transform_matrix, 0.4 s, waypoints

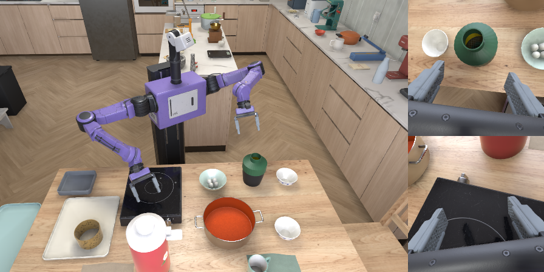R 516 -419 128, 73 2 -68, -3 -100 -6, 94. L 528 168 287, 53 -9 -84, -54 -81 -25, 94. Base. Camera 1366 -677 1158, -65 44 -62, 55 84 1
right matrix: 0.678 -0.032 0.735 0.516 -0.065 -0.998 0.016 -0.419 0.732 -0.058 -0.678 0.128; gripper: 0.094
left matrix: 0.658 -0.536 0.529 0.528 -0.582 -0.808 -0.093 0.168 0.477 -0.247 -0.844 0.287; gripper: 0.094
base: 0.000 0.000 0.000

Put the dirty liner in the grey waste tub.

right matrix: 0.677 -0.341 0.652 0.489 -0.272 -0.939 -0.209 -0.587 0.684 -0.036 -0.729 0.128
left matrix: 0.659 -0.537 0.527 0.528 -0.582 -0.807 -0.095 0.167 0.476 -0.245 -0.844 0.287
